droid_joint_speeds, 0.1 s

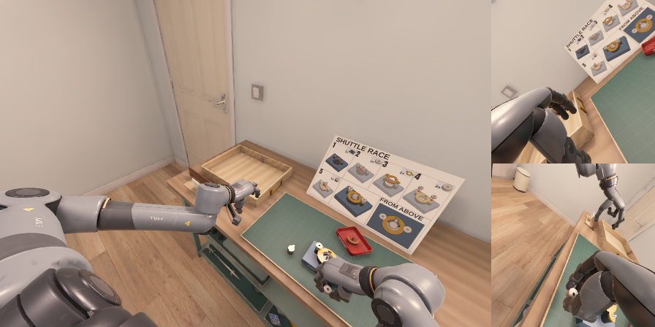R joints 10 34 -35 127 47 -74 -19, 429 -42 861, 2 1 -100, 30 95 2, 11, tips 17 33 123, 25 60 124, 6 61 124, -13 40 59. L joints 10 84 -42 125 2 -36 74, 550 280 925, 34 4 -94, -92 21 -33, 69, tips 16 -4 124, 27 -89 125, 6 -89 125, -13 -40 67. Torso joints 668. Camera 126 44 1440, 71 41 -57, 50 -87 0

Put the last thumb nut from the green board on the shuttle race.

[0.29, 0.12, 0.26, 0.06, 0.56, -0.11, -0.48, 1.00, -0.003, -0.011, 0.005, 0.005, 0.007, 0.011, 0.000, 0.000, 0.000, 0.000, 0.000, 0.000, 0.00, 0.00, 0.00, 0.00, 0.00, 0.00, 0.00, 0.28, 0.000, 0.000, 0.000, 0.000, 0.000, 0.000, 0.000, 0.000, 0.000, 0.000, 0.000, 0.000, 0.000]
